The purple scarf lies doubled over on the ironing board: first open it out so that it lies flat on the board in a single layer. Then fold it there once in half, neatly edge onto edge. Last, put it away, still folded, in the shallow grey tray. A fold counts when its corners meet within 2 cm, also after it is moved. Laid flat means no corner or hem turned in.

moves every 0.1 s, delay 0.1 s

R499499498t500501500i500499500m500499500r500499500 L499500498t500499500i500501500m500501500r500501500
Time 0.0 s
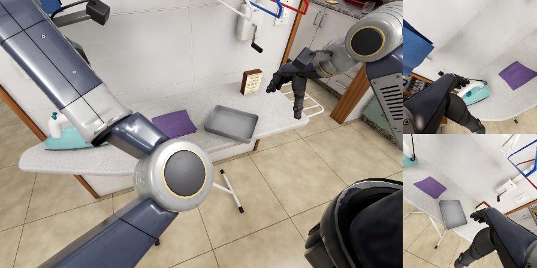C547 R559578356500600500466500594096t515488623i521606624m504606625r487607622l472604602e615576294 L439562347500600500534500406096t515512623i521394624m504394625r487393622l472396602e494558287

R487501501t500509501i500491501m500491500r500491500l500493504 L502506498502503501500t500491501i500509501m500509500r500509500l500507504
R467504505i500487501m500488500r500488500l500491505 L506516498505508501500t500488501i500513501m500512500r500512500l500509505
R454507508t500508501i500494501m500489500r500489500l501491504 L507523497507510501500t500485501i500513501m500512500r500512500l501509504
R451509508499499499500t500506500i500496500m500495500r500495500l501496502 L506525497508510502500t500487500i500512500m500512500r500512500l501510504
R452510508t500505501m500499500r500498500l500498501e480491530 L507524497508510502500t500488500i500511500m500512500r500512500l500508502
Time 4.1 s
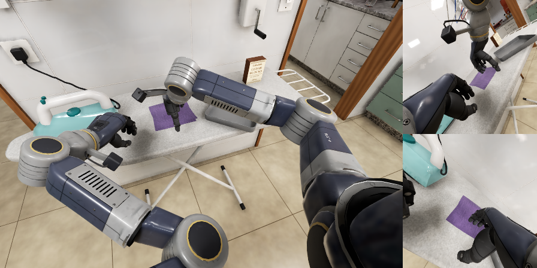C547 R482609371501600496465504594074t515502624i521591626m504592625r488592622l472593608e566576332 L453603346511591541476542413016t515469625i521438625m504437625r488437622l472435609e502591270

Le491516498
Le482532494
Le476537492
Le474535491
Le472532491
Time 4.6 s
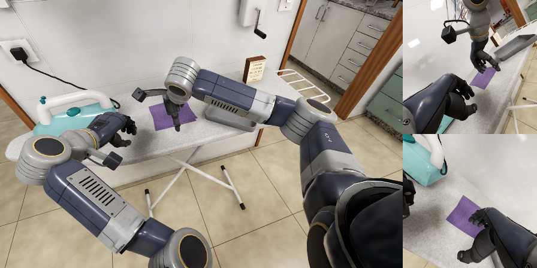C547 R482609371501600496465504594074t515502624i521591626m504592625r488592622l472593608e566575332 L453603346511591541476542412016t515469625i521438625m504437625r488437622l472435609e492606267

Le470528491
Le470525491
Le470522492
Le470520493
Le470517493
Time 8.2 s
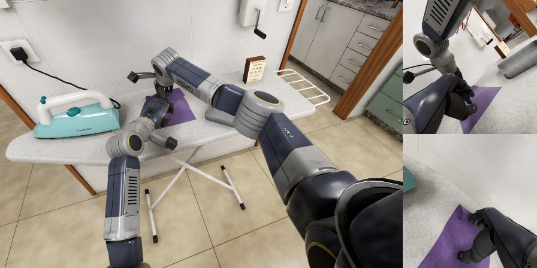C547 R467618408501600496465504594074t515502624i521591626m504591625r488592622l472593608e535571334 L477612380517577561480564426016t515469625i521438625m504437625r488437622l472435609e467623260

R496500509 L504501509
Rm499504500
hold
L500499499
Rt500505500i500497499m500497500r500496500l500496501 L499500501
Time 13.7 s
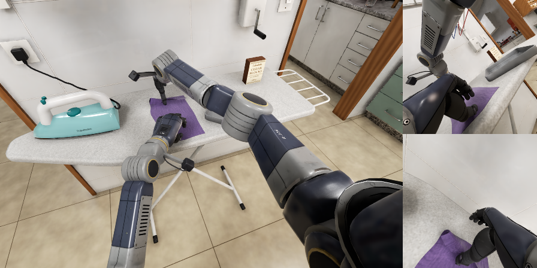C547 R463617420495599513466486593090t515494624i521599625m504600625r488600622l472599605e530571333 L488617367518576563481565427018t515471624i521438625m504438626r487437622l472435609e467629247

Lt493511501
Lt493510501
hold
hold
R501499499 Lt494509501
Lt495509502
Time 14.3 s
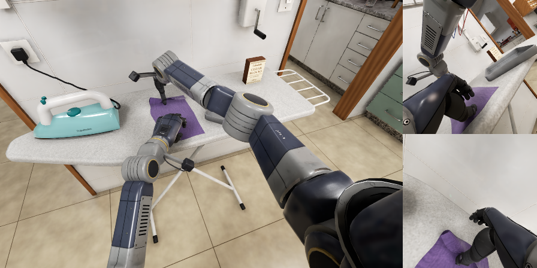C547 R464617420495599513466486593090t515494624i521599625m504600625r488600622l472599605e531572333 L488617367518576563480565427017t514470624i521438625m504438626r487437622l472435609e467629247

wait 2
Lt495509501
R500499499 Lt496509501
R500491499e500492502
R500483498
R503485491498500499500 L498507499t496510501
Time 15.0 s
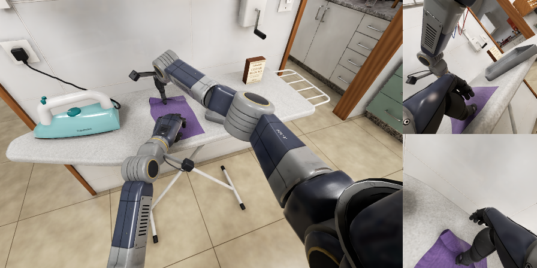C547 R464614420495599513466486593090t515494624i521599625m504600625r488600622l472599605e532569333 L487617367518576563480565427016t514468625i521438625m504438626r487437622l472435609e467629247

R508493480496500499500 L499507497
R514497468495500498500 L500506496
R518499458493501497500 L501505494
R518500455493501497500e534505501 L501505491t498512502
R516502456493500498500e529504500 L501504490t499513502
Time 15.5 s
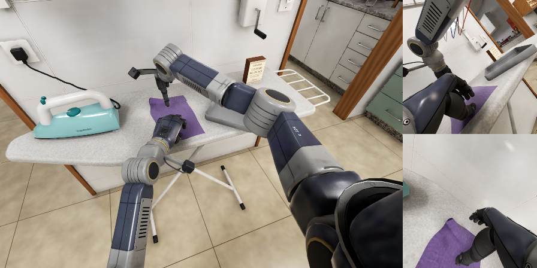C547 R470611404499600505467495594090t515494624i521599625m504600625r488600622l472599605e548571335 L488618365517576563480565427013t512466624i521438625m504438626r487437622l472435609e466630244

R513506460494500498500 L502504490t501514502
R511511467496500498500 L503505491t502514502
R507515478 L502505493t503514502
R503518489
R500513499 Lt504515503
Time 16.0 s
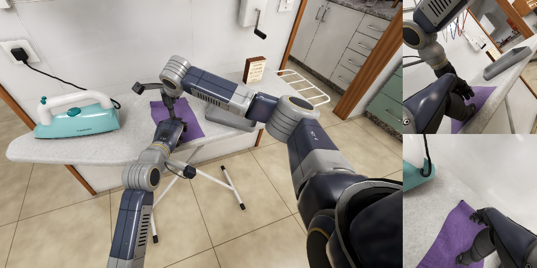C547 R477617387501600498467502594090t515494624i521599625m504600625r488600622l472599605e558577333 L489618362517576563480565427014t512467623i521438625m504438626r487437622l472435609e465631242

R497505506 Lt505515503
R493500515
R491500523e481492503 Lt506515502
R490500526e478491503
R491500526e476493502 Lt506515502
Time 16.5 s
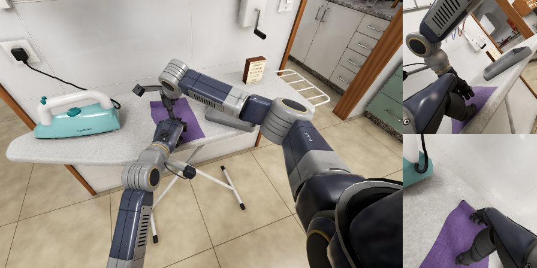C547 R474619394501600498466502594089t515494624i521599625m504597625r488600622l472599605e553576334 L488617362517576563480565427015t513468624i521438625m504438626r487437622l472435609e465631242

R492502523e477495500 Lt506515503
R492502521i500501500
R493501521500500500500 Lt506514503
R493500521m500505500
R493500521501500501500m500510500 L502506498
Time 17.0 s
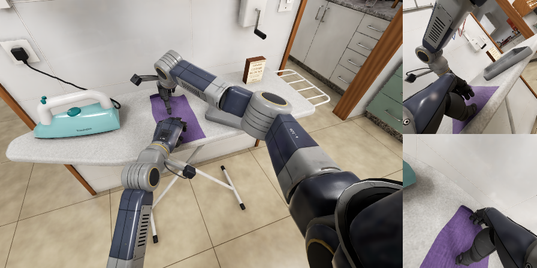C547 R469619408501600498466503594087t515494624i521599625m504594625r488600622l472599605e537571334 L488617362517576563480566427015t514468624i521438625m504438626r487437622l472435609e466631243

R493499520504500502500m500507500
R494495520509500503500m500506500
R495492518513500504500m500500501
R497494510510500504500m500498500
R499498503m500497500
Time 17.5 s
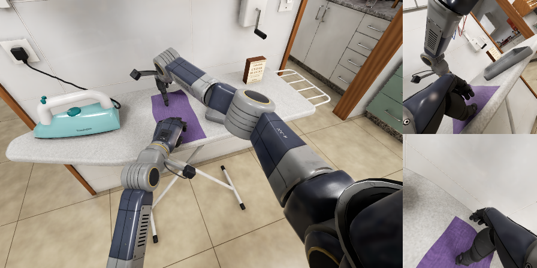C547 R466617419496599511466488593091t515494624i521599625m504602626r488600622l472599605e533571333 L488617362517576563480565427016t515468624i521438625m504438626r487437622l472435609e466631242

hold
hold
hold
hold
R501498498
hold
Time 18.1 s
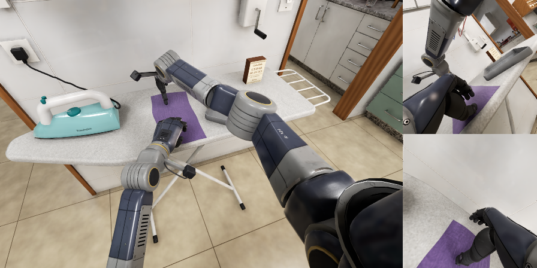C547 R465617420495599513466486593090t515494624i521599625m504600625r488600622l472599605e533571333 L488617362517576563480565427016t515468624i521438625m504438626r487437622l472435609e466631242

hold
hold
R501493499t500508500i500492500m500492500r500493500l500496502 L502497499
R502487498t500513500i500487500m500488500r500489500l501493503 L501488500
R503486496t500512500i500488500m500488500r500489500l501492503 L499485499498500500500t503511501
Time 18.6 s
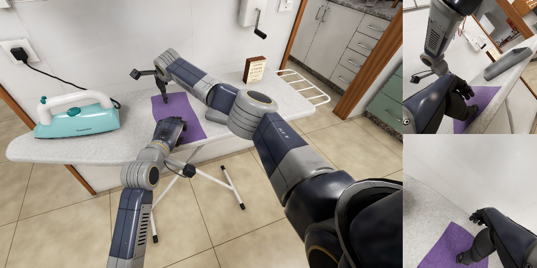C547 R465614420495599513466486593075t515502624i521591625m504592625r488593622l472596607e533570333 L489615362517576562480564426025t519478626i521438625m504438626r487437622l472435609e467630244

R505488493500499500500t500512500i500488500m500488500r500489500l500491502 L497486497498500500500t499499500
R509488485499497501500t500512500i500487500m500488500r500489500l500488501e525498504 L493488495495499501500t496490499
R515489476498495501500t500511500i500488500m500488500r500488500l500486501 L489489494491499501500t496489498
R521490469497494501500t500503500i500498500m500499500l500492500 L486490493488498500500t497492498
R524490463496493502500t501515498i500493499m500496499r500494500l500495500 L485492492486498500500
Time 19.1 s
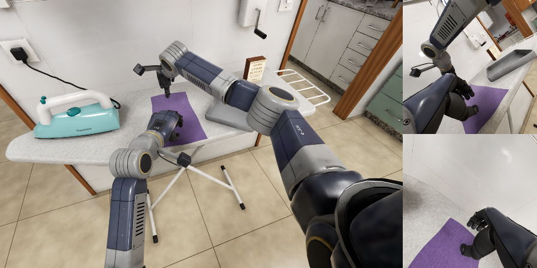C547 R472608410493599510461488591042t515518624i521574625m504576625r488576622l473577609e550570335 L484609359516584552481554418018t516470625i521438625m504438626r487437622l472435609e470627251

R526491460496492502500t500503500i500498500m500497500 L485493491485498501500
R527493458496491501500t500501500m500498500e544509492 L486494492485497501500
R527496459495491501500t501512497i500493499m500495499e540508490 L490496493485497500500
R526498461495492501500t500498500i500501500m500499500e536509488 L494497495486497499500
R524499462495493501500e532509487 L497498497487498499500
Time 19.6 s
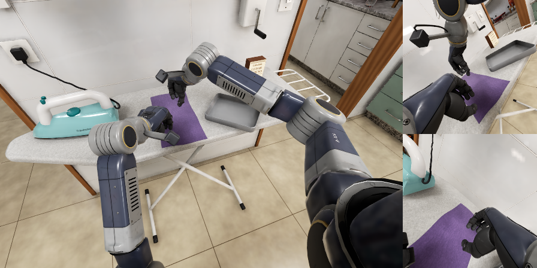C547 R485605390489599503449492585025t516529623i521568625m504572625r488573622l473575609e569575332 L478607355514595529485531406016t515469624i521438625m504438626r487437622l472435609e473621261

R524501463496492501500 L499499498488498499500
R524503462496492501500 L500500498488497499500
R524504462495492500500 L501501498488497499500
R524506461495492500500e527511479 L502502498489497499500e507486513
R523508463496493500500e526511478 L502503498490498499500
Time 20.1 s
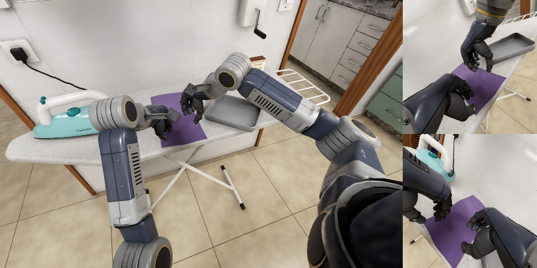C547 R500607367488599493436498577036t515521624i521572625m504572625r488573622l473575609e590583320 L478608354515599505491507401016t515469624i521438625m504438626r487437622l472435609e477612271

R514505477497496500500 L501502498494499499500
R504501492
hold
R499499499500499500500 L499499499500500500500
hold
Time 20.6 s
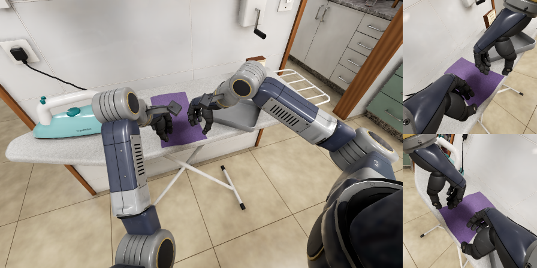C547 R503608362488599490433500574036t515521624i521572625m504572625r488573622l473575609e594585316 L478608354516599500492501400016t515469624i521438625m504438626r487437622l472435609e477611273

hold
hold
R499500499
R498500500 L499500499
R498501500
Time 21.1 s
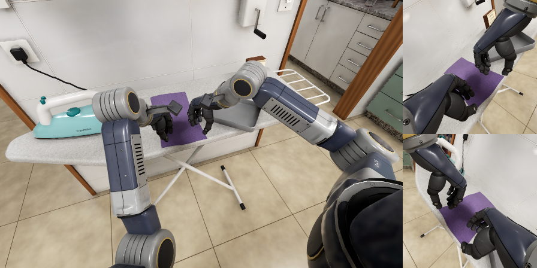C547 R503608362488599490433499574036t515521624i521572625m504572625r488573622l473575609e594585316 L478608353516599499492501400016t515469624i521438625m504438626r487437622l472435609e477610273

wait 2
R499499498
hold
R498507499500501499500 L498508501499501500500t500509500i500491500m500491499r500491500l500491500
R497523501499503499500 L497523504499503500500t500510500i500490500m500490499l500490500
R497528501499503499500 L497528504499503500500m500492500
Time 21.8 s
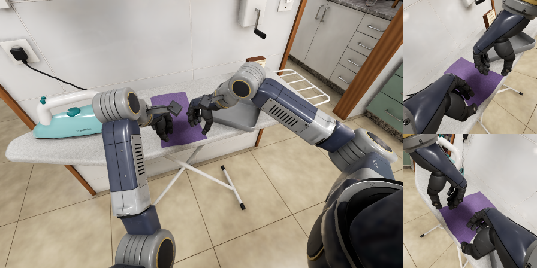C547 R502611362489599490434500575036t515521624i521572625m504572625r488573622l473575609e592587316 L478611354516599498490500400026t515474624i521433625m504433625r487432622l472430609e476612272

R499521500 L498522501
R502513495502500502500e506509490 L501513494503498500500
R506507489506497506500 L506506484508493499500
R507506484509497508500 L508506479512491499500
R506507485510501509500 L506507482514493499500
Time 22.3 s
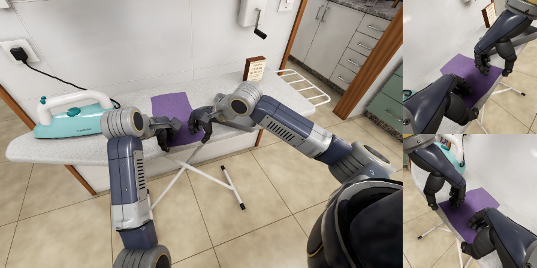C547 R504619361483598496434491574038t515521624i521572625m504576625r488573622l473575609e597596306 L479619352516598507495508400037t515479624i521428625m504425625r487428622l472426609e475621260

R504508487511503510500m500495500 L504508487515495499500m500504500
R502508489512504511500m500493500 L503508489517496499500
R502508489512504512500m500491499 L503508490517497499500m500506499
R501508490513503511500m500490499e496528449 L502508492517499500500m500508499
R501508493513502510500m500489498e496519454 L502508494517499501500r501500499
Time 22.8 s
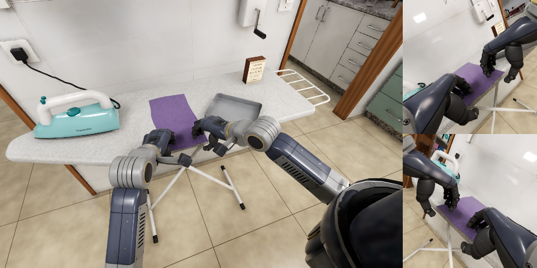C547 R505622357463590521444460572039t515521624i521572625m504577626r488573622l473575609e598613280 L481622348515590540503540408038t515479624i521428625m504424626r487427622l472426609e465631238

R500508495513501510500m500489498e498512461 L501508495517499501500m500508499
R500507495514501510500m501489498e501506466 L501507495517499501500m500509498
R500507495515502509500e503501472 L501507496517498502500m500509498
R501507496514502507500m501490498e503499479 L502507496516498503500m500509498
R500507496512502506500e501499485 L502506497514498503500
